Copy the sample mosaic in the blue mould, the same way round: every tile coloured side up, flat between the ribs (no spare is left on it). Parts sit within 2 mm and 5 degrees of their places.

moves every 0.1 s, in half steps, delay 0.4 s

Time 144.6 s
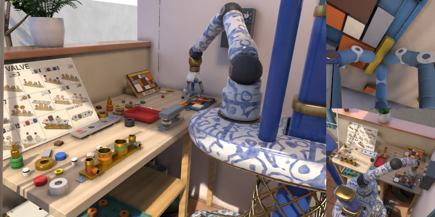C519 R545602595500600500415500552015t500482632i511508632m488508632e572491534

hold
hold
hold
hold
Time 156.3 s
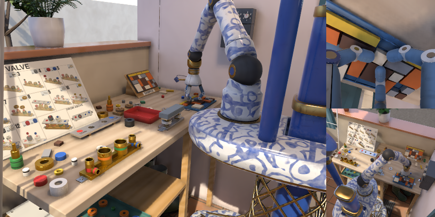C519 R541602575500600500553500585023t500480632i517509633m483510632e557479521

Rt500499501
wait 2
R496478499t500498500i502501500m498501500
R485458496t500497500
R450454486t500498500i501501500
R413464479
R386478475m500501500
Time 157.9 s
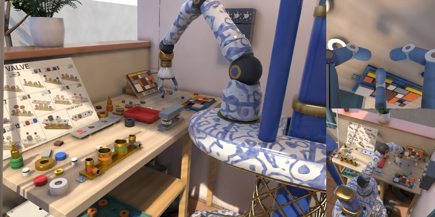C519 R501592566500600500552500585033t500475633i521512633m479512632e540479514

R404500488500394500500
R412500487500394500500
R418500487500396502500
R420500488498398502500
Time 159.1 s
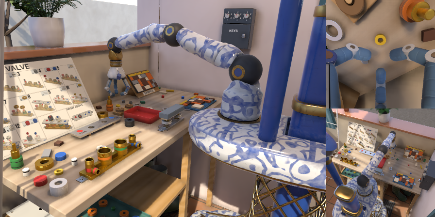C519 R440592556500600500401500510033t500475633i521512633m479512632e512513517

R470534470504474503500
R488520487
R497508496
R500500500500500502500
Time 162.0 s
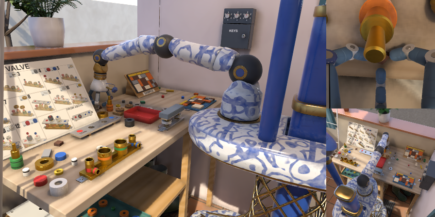C519 R421604544488599506418493444033t500475633i521512633m479512632e503525509

R500476500
R502458500
R504466499
R502486498
hold
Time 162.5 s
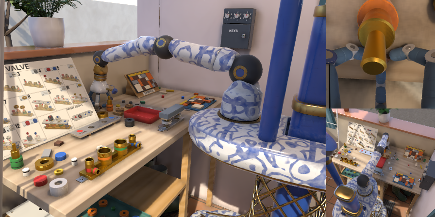C519 R421605544488599506418493444033t500475633i521512633m479512632e502526509

hold
hold
hold
R500514502
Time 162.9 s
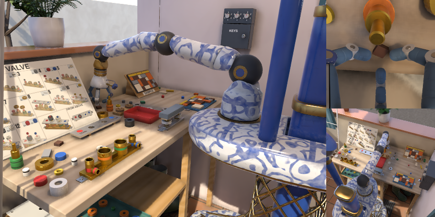C519 R421600543488599506418493444033t500475633i521512633m479512632e503522509

R498528502500502502500
R498532502
R500524500
R500512500
hold
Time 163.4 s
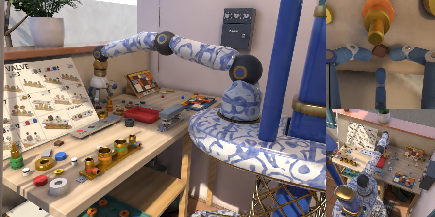C519 R421600544488599506418493444033t500475633i521512633m479512632e503522509

hold
hold
Rt500506500i495497500m505497500
Rt500511500i491495500m509495500
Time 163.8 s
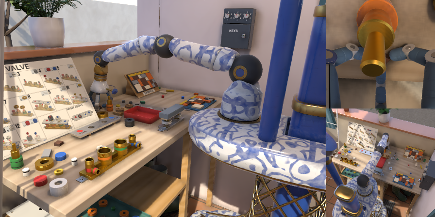C519 R421606544487599507417493444033t500475633i521512633m479512632e503525510

Rt500502499i497498498m503498499
Rt500501498i496498497m503498497
Ri496498496
Rt500503498i494497497m505498497
Rt500503500m505498499
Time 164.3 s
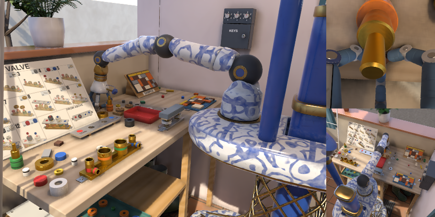C519 R421606544487599507417493444023t500482633i518510634m483510633e503525510

hold
hold
Rm505498498
hold
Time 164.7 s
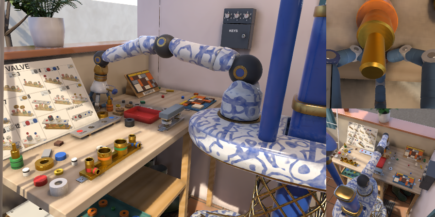C519 R421606544487599507417493444023t500481631i517509632m482509631e503525510

R500490500
R500474500
R500448500
R500426500e510468499
R527422503497504492500e513464508
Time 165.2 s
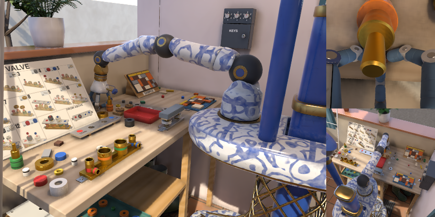C519 R421605544487599507417493444023t500481632i517509633m483509632e503525510

R570438511489512477500
R601460515487518476500
R613480515490522485500
R619492513495524495500
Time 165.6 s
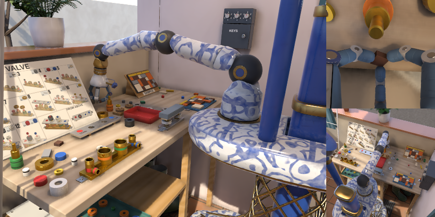C519 R421596544487599507417492444023t500481632i517509633m483509633e504520510

R629498513498530498500
R635500513498534498500
R639500514498538498500
R639500514498540498500
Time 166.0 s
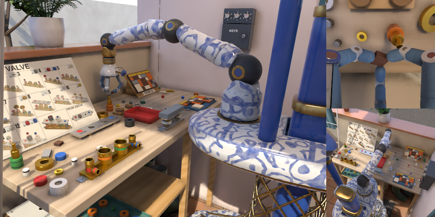C519 R439586546499600501411499454023t500481632i517510633m483509633e513507515

R637500514498542498500
R637500514498542498500
R637502514498542498500
R635502515500542498500
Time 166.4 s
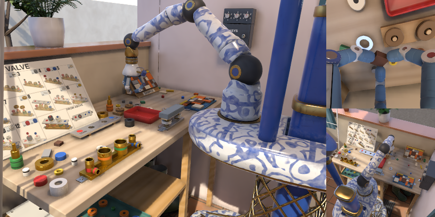C519 R466586549499600501403499477023t500481632i517510633m483509633e533487517

R635500517500542498500
R635500515498540498500
R633500515498538498500m506499497
R633500515498536498500
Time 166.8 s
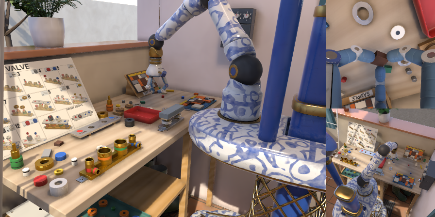C519 R494586552499600500400499507023t500481632i517510633m483509633e549475513

R633502513500532498500
R629510513500526498500
R608528512500520498500e542504511
R582546509498514498500
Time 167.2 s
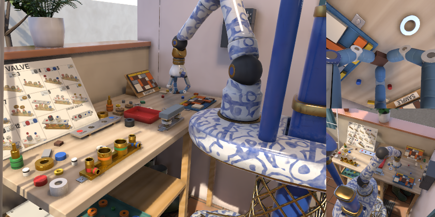C519 R523586556499600500406499535023t500481632i517510633m483509633e561468508

R545554506
R514548502
R502528498
R500508498
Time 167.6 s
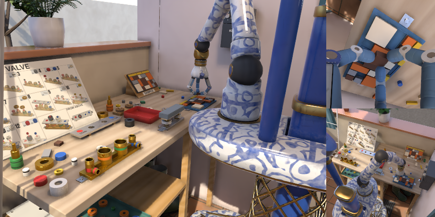C519 R549589558499600500415499553023t500481632i518509633m483510633e571466507

R500500500502500500500
hold
hold
R496500503500496500500
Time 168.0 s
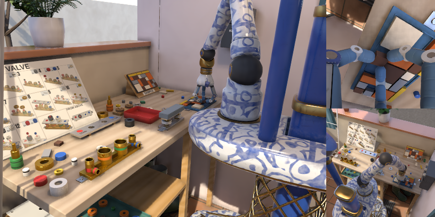C519 R555599559500600499417500556023t500481632i518509633m483510633e573470513

R493502505500492500500
R492508503500492500500
R496514501
R500514500
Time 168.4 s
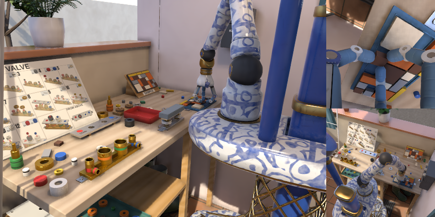C519 R555599559500600500417500556023t500481632i518509633m483510633e572470513

R500510500
hold
R500500500
Ri494498497
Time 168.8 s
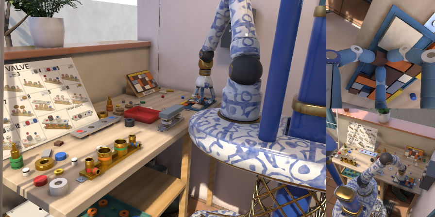C519 R554600560500600500415500552023t500481632i518509633m483510633e572472515

hold
Rt500501499i495499498m504499498
Ri498499499m501500499
Rt500499500i501500500m499500500
Rt500498500m499501500
Rt500497500i502501500m498501500
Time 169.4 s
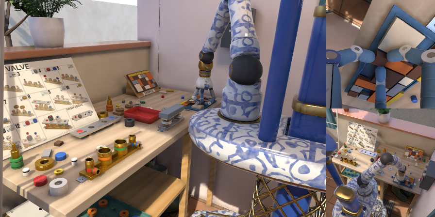C519 R554602560500600500415500552023t500481632i518510633m483510633e572472516

Rt500497500i503502500m497502500
Rt500497501
hold
hold
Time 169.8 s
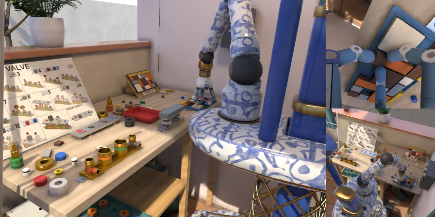C519 R554602560500600500415500552024t500480632i518510633m482510633e572472516

Rt500499500
hold
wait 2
R496478499
R485458492500498500500
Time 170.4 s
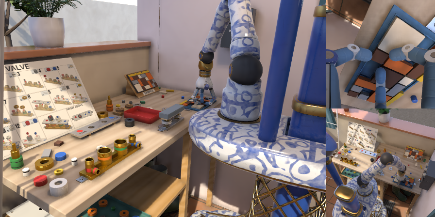C519 R554602560500600500415500552032t500476633i521511633m479512633e572472516

R452454474500490500500i500501500
R417464454500480500500
R397478437500472500500
R394490427498468500500
R393496421498464500500
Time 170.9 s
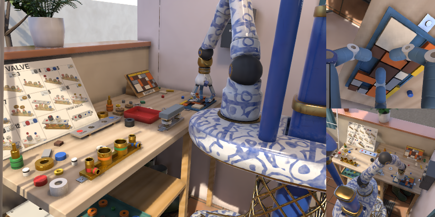C519 R552596559500600501414500551032t500476633i521512633m479512633e572470512

R397498419498462500500
R398500417500458500500
R398500417500456502500
R398500415498452502500
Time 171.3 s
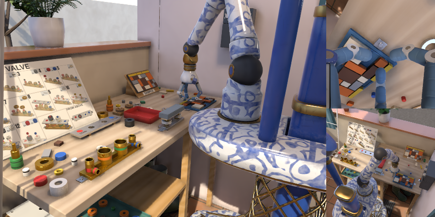C519 R530592545500600500405500532032t500476633i521512633m479512633e564466505

R400500414498452500500
R400500414498450500500e452516500
R400500412498448502500e450520503
R402500414498448502500e445524499
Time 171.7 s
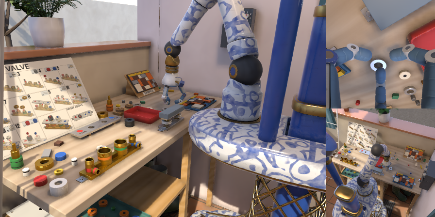C519 R508592527500600501400500501032t500476633i521512633m479512633e554466501

R402500414500448502500e439528496
R400500412500448500500
R398500413500448502500
R398500413498450502500
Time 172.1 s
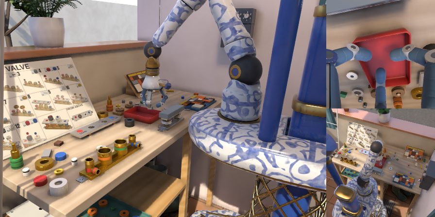C519 R487592508500600500407500464032t500476633i521512633m479512633e543469500

R400500412498452502500
R400500414500452502500
R398498415500454502500
R396498415500456502500
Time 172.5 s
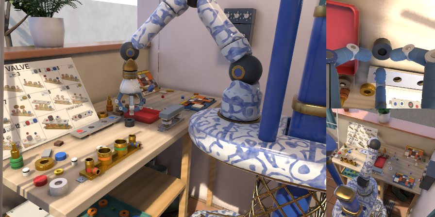C519 R465592489501600500427501432032t500476633i521512633m479512633e529476498

R396500415500460502500
R396502413500462502500
R396504415500464502500
R401510420501470504500
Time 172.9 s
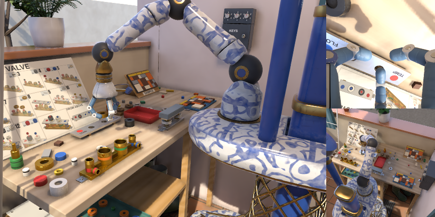C519 R444592471501600500454500411032t500476633i521512633m479512633e513487493

R410520431501476504500
R437530452499484506500
R464536472499492506500
R485522492501498506500
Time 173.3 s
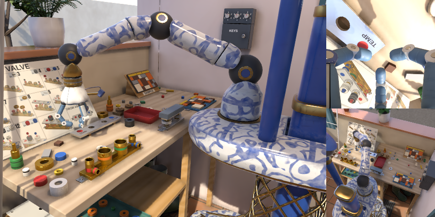C519 R423592453502600500480500402032t500476633i521512633m479512633e498505480

hold
hold
hold
hold
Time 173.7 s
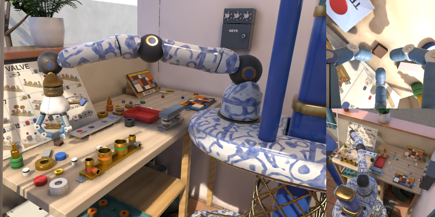C519 R412599443500600499491499400032t500476633i521512633m479512633e490523465

hold
R498508500500512500500
R498516500498524502500
R498522500498520502500
R500522502500512500500
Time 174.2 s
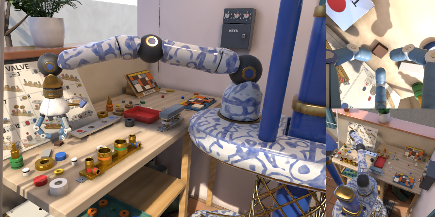C519 R411599444498600500490500400032t500476633i521512633m479512633e490523464

R500522502
R500516500
R500508500
hold
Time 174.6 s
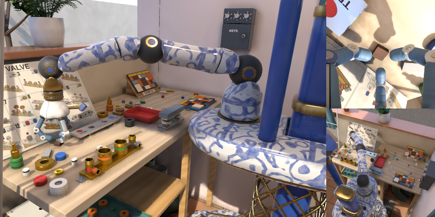C519 R411602444497600500479499402032t500476633i521512633m479512633e490524465

R500500500
hold
Rt500503500i497498500m503498500
Rt500505500i495497500m505497500
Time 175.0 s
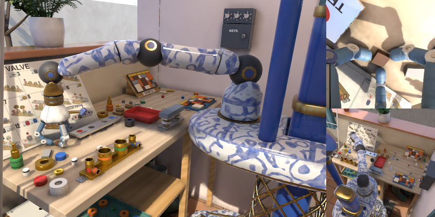C519 R411605444498600500477500403032t500476633i521512633m479512633e489527464

Rt500505500
Rt500504500i495497500m505497500
Rt500499500i498499499m502499499
Rt500501498i496498497m504498497
Rt500502498i494497496m506497496
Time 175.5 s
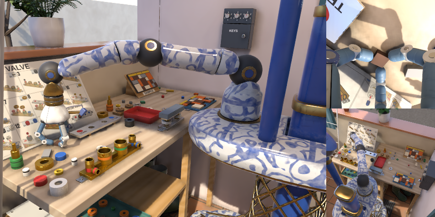C519 R411605444498600500477500403026t500479633i518511633m482510633e489527464

Rm505498497
Ri495498497
hold
hold
R500482500
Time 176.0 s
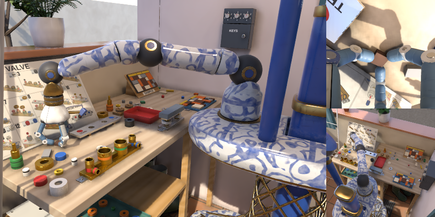C519 R411605444498600500477500403023t500480632i517509633m483509633e489527464

R503464504
R516448514500504498500
R532442530499510496500e516438546
R555446553499514496500e532412574
R576460573500518498500e548398590
R592476585500524498500
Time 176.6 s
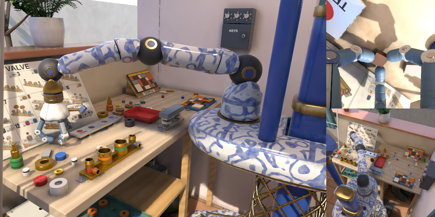C519 R411602444498600500477499403023t500480632i517509633m483509633e490524464

R596490588500526498500
R596498588500528498500
R597498590500532498500
R597500590499534496500
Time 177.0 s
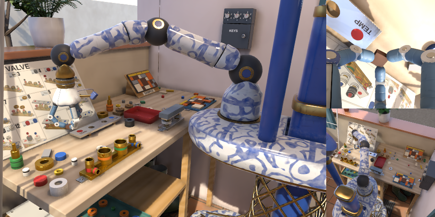C519 R421592454499600500468500405023t500480632i517509633m483509633e496507478

R596500588499534496500
R596500588498536498500
R597500590500538498500
R597500590500540498500e570464527
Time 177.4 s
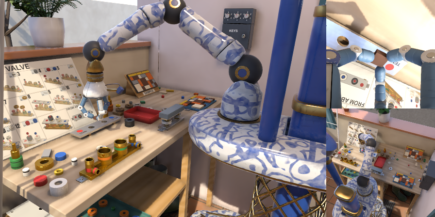C519 R441590472498600500449500414023t500480632i517509633m483509633e511489492

R594500586500540498500
R596500586500540498500
R594500586500538498500
R594500588500540498500m505499497
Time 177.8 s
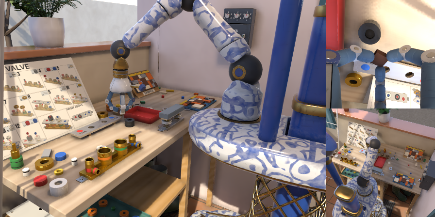C519 R461590491499600500428499430023t500480632i517509633m483509633e526478499

R592500587500540498500
R594500586500540498500
R592498585500540498500
R592498585500540498500
